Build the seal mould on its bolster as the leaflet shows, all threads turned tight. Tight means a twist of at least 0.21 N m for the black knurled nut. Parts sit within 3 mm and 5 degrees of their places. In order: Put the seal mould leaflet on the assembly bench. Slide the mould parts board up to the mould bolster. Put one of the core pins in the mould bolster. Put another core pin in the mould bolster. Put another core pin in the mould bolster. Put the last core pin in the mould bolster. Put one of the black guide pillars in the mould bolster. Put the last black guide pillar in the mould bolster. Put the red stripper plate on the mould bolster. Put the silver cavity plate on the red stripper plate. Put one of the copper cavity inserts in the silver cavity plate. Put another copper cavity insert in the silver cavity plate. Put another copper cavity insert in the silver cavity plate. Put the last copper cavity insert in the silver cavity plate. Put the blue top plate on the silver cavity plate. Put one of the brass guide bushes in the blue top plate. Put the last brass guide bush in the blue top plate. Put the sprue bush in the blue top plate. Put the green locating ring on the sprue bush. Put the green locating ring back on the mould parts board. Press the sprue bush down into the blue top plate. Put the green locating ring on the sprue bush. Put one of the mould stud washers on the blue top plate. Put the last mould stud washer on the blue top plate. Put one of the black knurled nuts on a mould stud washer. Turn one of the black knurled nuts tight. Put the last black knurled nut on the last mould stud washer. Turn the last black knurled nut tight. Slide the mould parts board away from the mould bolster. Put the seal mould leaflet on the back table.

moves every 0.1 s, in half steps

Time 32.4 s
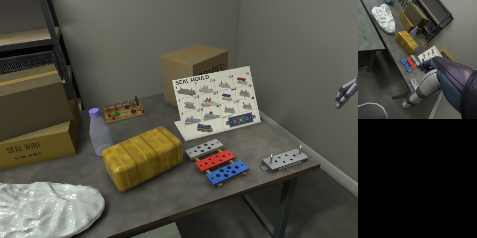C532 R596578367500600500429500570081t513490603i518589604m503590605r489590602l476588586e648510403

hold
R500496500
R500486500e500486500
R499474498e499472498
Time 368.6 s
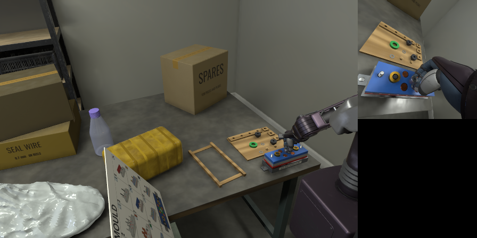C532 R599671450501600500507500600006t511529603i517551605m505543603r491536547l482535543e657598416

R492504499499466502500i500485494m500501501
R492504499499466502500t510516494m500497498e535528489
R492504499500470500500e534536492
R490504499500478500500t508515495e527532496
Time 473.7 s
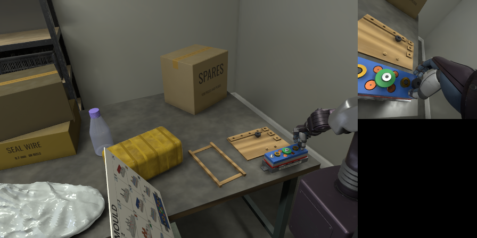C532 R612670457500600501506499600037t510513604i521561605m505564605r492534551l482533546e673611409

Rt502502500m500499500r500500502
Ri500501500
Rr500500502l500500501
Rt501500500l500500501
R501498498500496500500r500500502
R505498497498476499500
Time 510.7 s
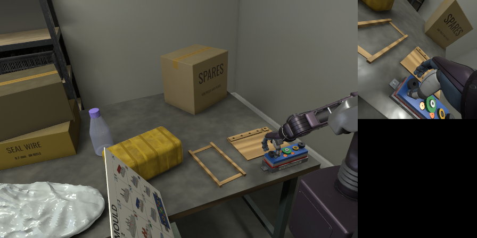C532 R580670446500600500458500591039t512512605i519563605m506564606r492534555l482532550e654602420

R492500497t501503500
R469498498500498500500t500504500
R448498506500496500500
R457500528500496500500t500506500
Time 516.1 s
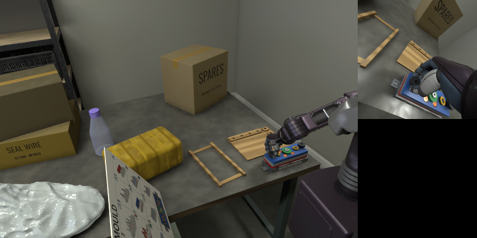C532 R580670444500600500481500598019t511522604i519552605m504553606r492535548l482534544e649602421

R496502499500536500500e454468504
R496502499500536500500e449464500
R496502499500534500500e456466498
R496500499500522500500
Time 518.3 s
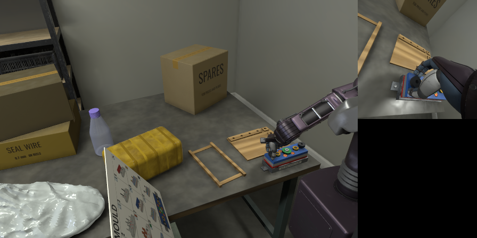C532 R580670444500600500507500600035t512515604i520563605m505563605r492534556l482533549e639595421

R501498498500474500500
R503498499500452500500
R503496499500440500500e556506483
R501498498500438500500e558518485
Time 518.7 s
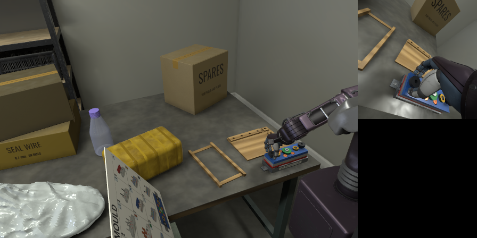C532 R580670445500600500479500598035t512516604i520563605m505563605r492534556l482533550e647596420

R499498497500436500500e559532488
R499500497500436500500
R498500499500436500500e544524487
R498498499502440501500t500505500i500496500m500495500
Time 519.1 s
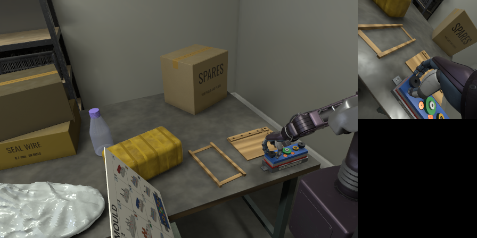C532 R580670444500600500438500578035t512516604i520563605m505563605r492534556l482533550e657601417

R498498499502462501500e523516493
Ri500496500m500495500
Rt500499500i500496500m500495500
Ri500496500m500495500
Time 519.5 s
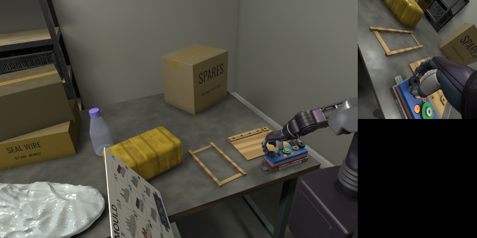C532 R580670444500600500426500567027t512519604i520558605m505558605r492534556l482533550e660603416

Ri500496500m500495500
Ri500496500m500495500
Ri500496500m500500499
Ri500496500m500501499
Rt501506500i499499500m500496499
Rt501516497i499495498m499491498r500500498l500500499
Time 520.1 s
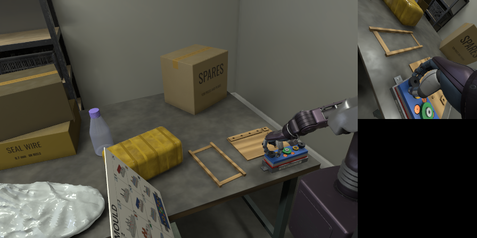C532 R580670445500600500426500567023t512518604i520553606m505554605r492534556l482533550e660603416

Rt502520495i498492497m499489497l501500498
R501500498500502500500m499490496r500500497
R501500498500514500500t501519494i498490497m500488495l501501498
R499500497500528500500r500500498l500500498
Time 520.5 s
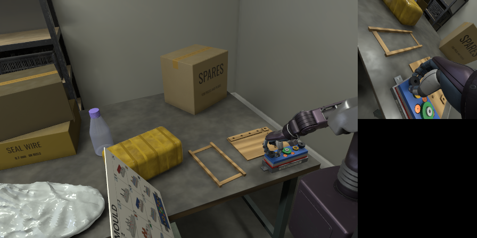C532 R580670444500600500428500570020t513521604i520553605m505553606r492534553l483533548e660603416

R498500499500536500500t501521493i499489496m500486494r500500498l500500498
R499500497500538500500t503524493i498488496m499485494r500500498l500500498
R501500498500536500500t504522493i498490496m499486494r500500498
R499500497500536500500t504524492i498489496m499485493r500500498l500501498e478492509
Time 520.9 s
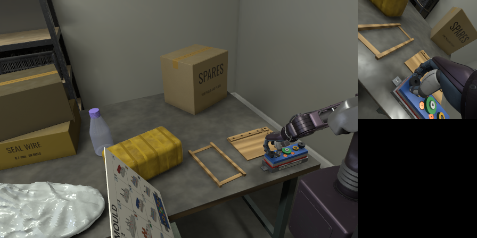C532 R580670444499600500448499585019t511521604i520552605m506553606r492534550l482533545e657603418

R499502497501536498500t505526491i498488496m499483492r500500498
R499502497501536498500r499501498
R499502497500536500500t507526491l500501499
R499502497498538499500
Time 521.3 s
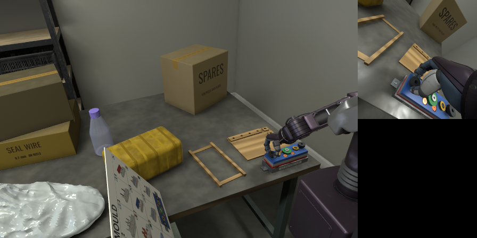C532 R580670445500600501472499596019t509521604i520551605m508553606r491535548l482534544e651602421

R499502497498536499500e463488509
R497502497500536500500t509527490r500501499e460476506
R497502497500536500500e455468502
R497502497498534499500t510527490i498490496m496482491r500501499e451472501
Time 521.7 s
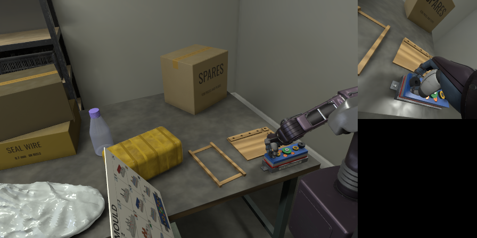C532 R580670445500600501497499600018t509521604i520550605m508553606r491535547l482535543e643598422

R497502497498522499500
R499502497500510500500
R499500497t510526490m504485492
hold
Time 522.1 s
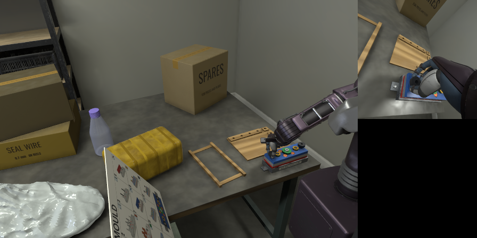C532 R580670445500600501507499600017t511522604i520551605m501551605r491536547l482535543e640596422

hold
Rt503513497i498493498m500491497
Rt498500500i499499500m497498500
Rt498498500i499501500m497501500
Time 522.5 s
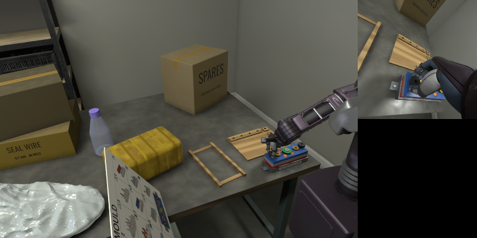C532 R580670445500600501507499600019t512521604i521552605m503553606r491536547l482535543e639596422

Rt500496500i499503500m498503500
Rt501492500i500510500m499509499r500500501l500500501
Rt501494500i500511500m502510499r500497503l500499503
Rt501498500i500507500m503508499r500499505
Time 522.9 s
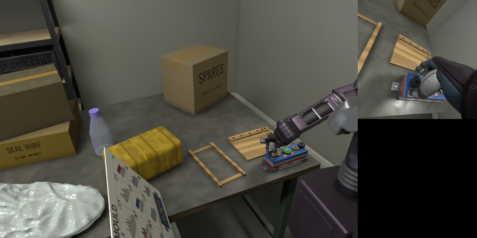C532 R580670444500600500507500600034t512514604i521561605m501561605r492535548l482535544e639596422

Rm503503500r500499503l500499504
Rm502500500r500500502
Rr500500502l500500502
Rt500501500m501499500
Rr500500502l500500501
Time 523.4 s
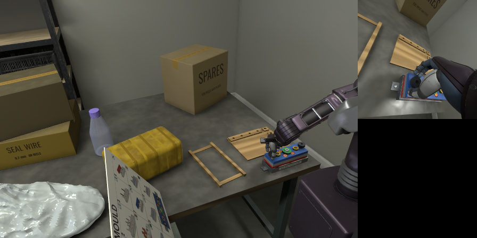C532 R580670445500600500507500600036t512515604i520563605m505563605r492534553l481534548e639596422

Rr500500502
R499500497501496498500
R501498498501476498500l501500501
R503496499500452500500r500500501
R503498499500438500500e561506482
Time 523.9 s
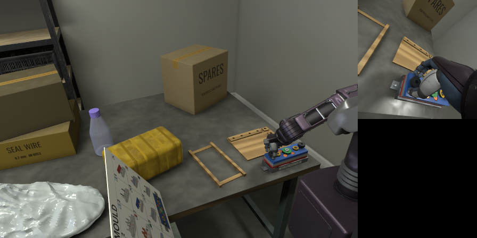C532 R580670445500600500490500600035t512516604i520563605m505563605r492534555l482534549e644597421

R501498498500436500500l500499501
R499498497500436500500e556520485
R498498499500438500500e557530487
R500500500500438500500
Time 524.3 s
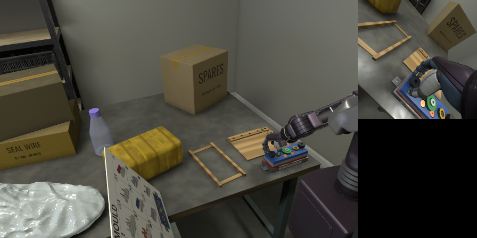C532 R580670444500600500447500585035t512516604i520563605m505563605r492534556l482533550e655600418

R500500500500442500500t500504500i499495500m500495500
R498498499500462500500e522510492
Rt500504500i500495500m500495500
Rt500504500i500495500m500495500
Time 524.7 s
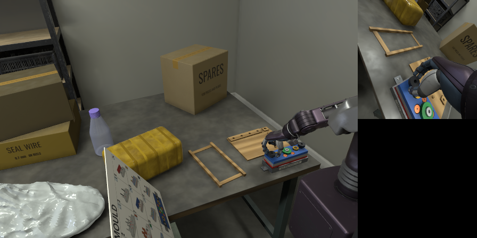C532 R580670445500600500426500567027t513519604i520558605m505559605r492534556l482533550e660602416

Rt500499500i500495500m500495500
Ri500495500m500495500
Rm500495500
Rt501510498i499496498m500497498r500500499l501500499
Rt501517496i499493497m500494497r500500497l501500498
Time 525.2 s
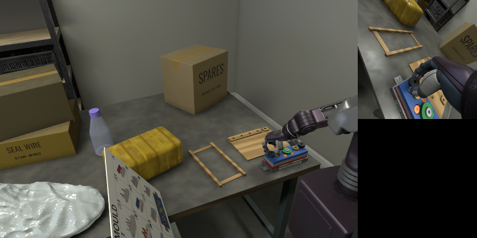C532 R580670445500600500426500567023t513519604i520554605m505554606r492534555l482533550e660602416

Rt502523493i498490496m500491495
R499500497500502500500t502521494l501500498
R499500497500514500500t502521494i498489497m499489496r500500498l501500498
R499500497500528500500r500500498
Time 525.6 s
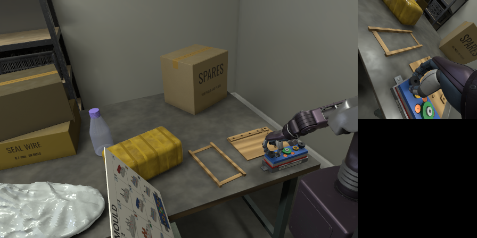C532 R580670444500600500429500570020t512521604i520553605m506554605r492534553l483533548e660603416

R498500499500534500500t503522493m499489495r500500498l500500498
R498500499500536500500t504524491i498487495m500487494r500500498l500500498
R500500500501536498500t506525491r500500498
R498500499501536498500r500500498l500500498
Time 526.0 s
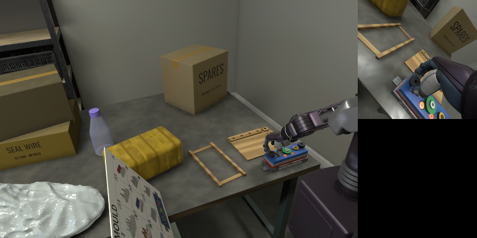C532 R580670444500600500448500586019t509522604i520553605m506554605r492533550l482533545e656603418

R499500497500536500500r500501498l500501498e472490509
R497500497502536501500t508522493i498489496m499489496
R497500497500536500500t510524492i498488496m499488495
R496500499500536500500t512524492r500501499l500501499
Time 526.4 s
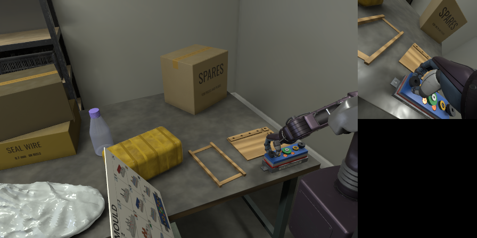C532 R580670444500600500471500596018t506523603i520552605m506554605r492534548l482534543e651601420

R496500499500538500500
R494500498500538500500t514524491e458480507
R494502498500536500500t516524491m498487494r499501499l500501500e451468503
R494500498501534498500e452466499
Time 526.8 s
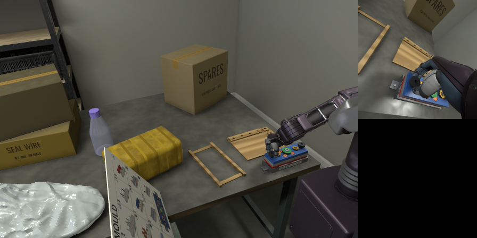C532 R580670445500600501497499600017t504523603i520551605m506553605r492535547l482535543e643598422

R494500498498522499500t519525491
R494500498498510499500
hold
Rt520525490i497488495
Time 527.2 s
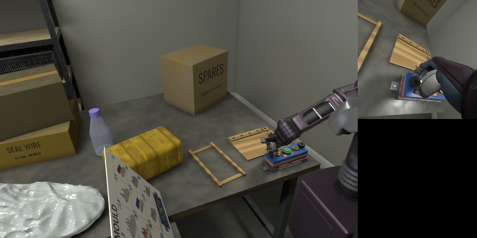C532 R580670445500600500507500600017t504523603i520551605m504553605r491536547l482535543e639595422

hold
Rt511513497i499494498m500493497
Rt499500500i501500500m500499500
Rt500498500i501502500m500502500
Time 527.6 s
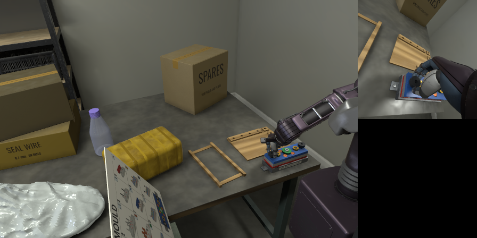C532 R580670445500600500507500600019t504522603i520552605m504554605r491536547l482535543e639595422

Rt501496500i500504500m500504500
R497500497500500500500t504493500i500510500m500509500r500500501l500500501
Rt507493501m501509500r501497503l500498504
Rt507496501m501505500r500498505l500499503
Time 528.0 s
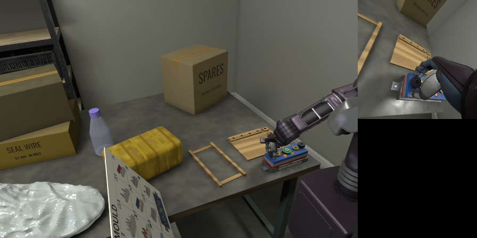C532 R580670444500600500507500600034t507515603i521560605m504562605r491535548l481535544e639595422

Rt505500501r500499503l501498504
Rr500500502l500500502
Ri499501500m500499500r500500502
Rt501501500l500500501
Rr500500502l501500501
Rr500500502
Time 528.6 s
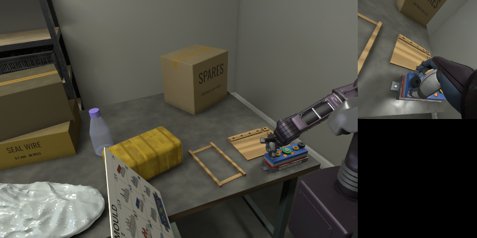C532 R580670444500600500507500600035t512515604i520563605m505563605r492533553l482533548e639596422

R498500499500496500500l500500501
R501498498500476500500r500500502l500500501
R503498499500452500500e548502489
R504498499500438500500
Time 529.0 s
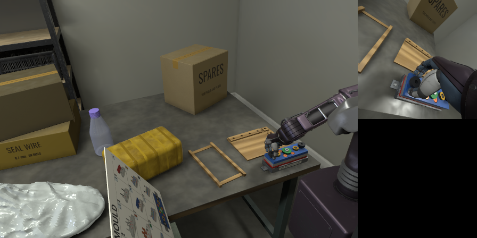C532 R580670445500600500485500599035t512515604i520563605m505563605r492533556l482534549e644596421

R501498498500436500500
R499498497500436500500l500499501
R499498497500438500500e553530486
R499500497500438500500
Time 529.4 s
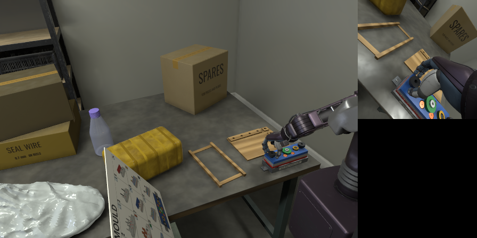C532 R580670444500600500443500582035t512515604i520563605m505563605r492533556l482533550e655600418

R498500499502442501500t500505500i500496500m500495500e539528490
R498498499502462501500l501500500
Rm500495500
Rt500501500i500497500m500495500
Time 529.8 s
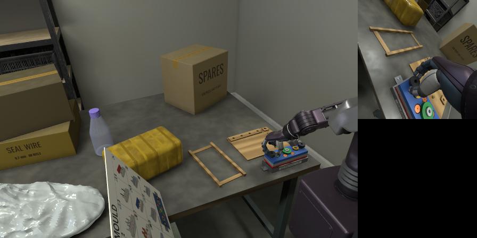C532 R580670444500600501426500567027t512519604i520559605m505558605r492533556l482533550e660603416

R498500499500500500500t500499500i500497501m500495500
Ri500497501m500495500
Ri500496500m500495500
Ri500494500m500500499
Ri500494500m500501500
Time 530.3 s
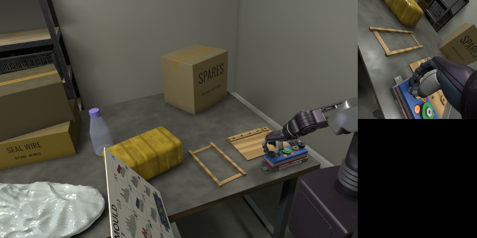C532 R580670444500600500426499567024t512518605i520554605m505554606r492533556l482533550e660603416

Ri500494500
Rt501507499i500497499m500496499r500500499
Rt501516497i499493497m500492497r500500498l500500498
R501500498500502500500t502522493i498490495m500489495r500500497
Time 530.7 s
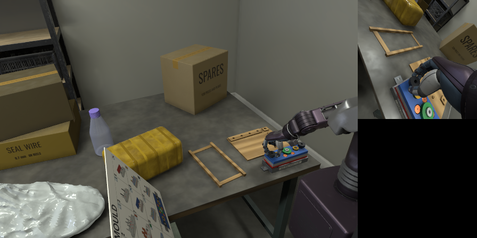C532 R580670444500600500426500567021t513520604i520552606m505553605r492533555l482533550e660603416

R499500497500514500500t502524492i498488495m499488495l501500498
R499500497500528500500r500500497l501500498
R498498499500534500500t502522493
R498498499500536500500r500500498l500500498
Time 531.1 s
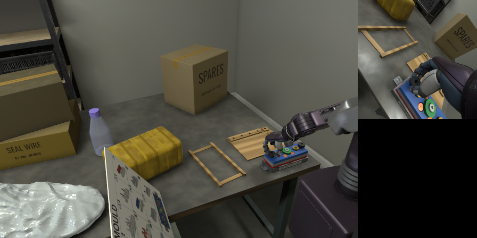C532 R580670444500600500437500578019t511521604i521551605m505554605r492533552l483533547e659604417

R498500499501536498500t505525491i497488495m500486493r500500498l500500498
R498500499501538498500t507528489i497487495m500484492r500500498
R498500499500538500500t509531487i497486494m499482491r500500498l500500498
R500500500500536500500r500501498l500501498
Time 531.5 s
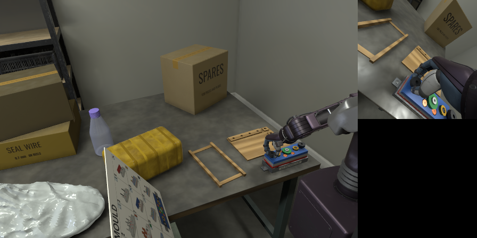C532 R580670444500600500462500593018t507522604i520549604m505555605r492533549l482533544e654603420

R500500500500536500500t511531487
R498500499500538500500t512531487i498488495e465486509
R498500499500538500500e458476507
R496500501501538498500t515530487r500501499l500501499e452468505
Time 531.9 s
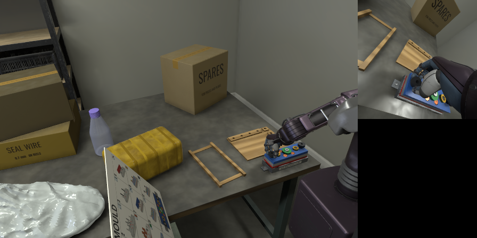C532 R580670444500600500487500599016t504523603i522548604m503554605r492534548l482534543e647601422

R496500501501536498500e449466502
R496500501500534500500t518530487i496489495m502481490e450468498
R496500501500524500500
Rt520531486r499501500
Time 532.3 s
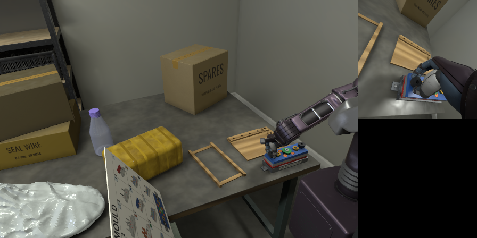C532 R579670444500600501506499600016t503523603i522548604m508555605r492535547l482535543e638595422

Rt521531486m496479489
hold
Rt522532485
Rt512517496i498494498m502488496
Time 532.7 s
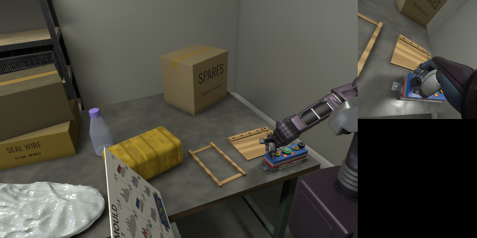C532 R579670444500600501507499600016t509523604i521547604m501555605r491536547l482535543e638595422

Rt499500500i501500500m504500500
Rt489496499i501503500m504503500
Rt487493499i502506500m501505500
Rt494492499i502514501m501509500r500500501l500500501
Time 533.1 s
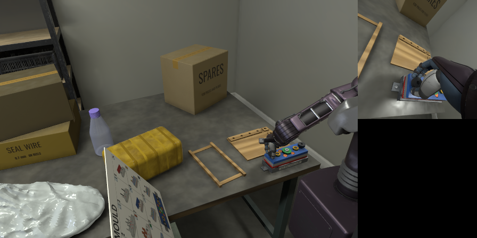C532 R579670445500600501507499600022t507519603i522549604m505558605r491536547l482535543e638595422

Rt501493500i500515501m501508500r500499504l500499504
Rt505496501i498510501m500503500r500499503
Rt506500501r500499505l500499502
R499498497t505502501r500499504l501499503
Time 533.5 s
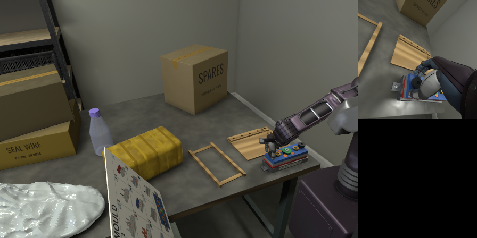C532 R579670445500600501507499600037t510514604i521563605m505564605r491534552l481533546e638595422

Rr500499504
Rr500500502l501499502
Rr500500501l500500502
hold
R498500499500496500500
R503498499500474500500
